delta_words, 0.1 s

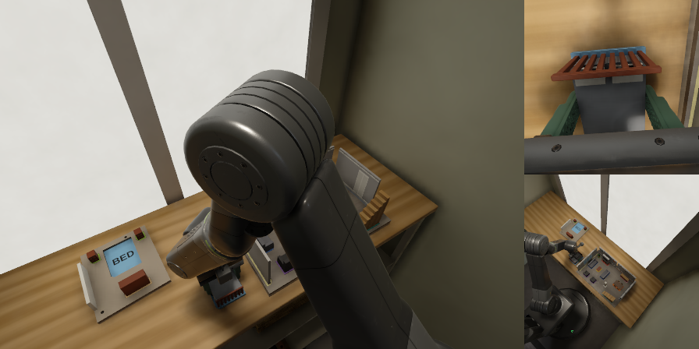R -113 702 327, 0 100 -1, 87 0 50, 69. Base. Camera 731, -1 70 71, 100 2 0

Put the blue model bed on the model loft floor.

R left 14 up 30 away 4 tipaway 0 close 9 B500500500
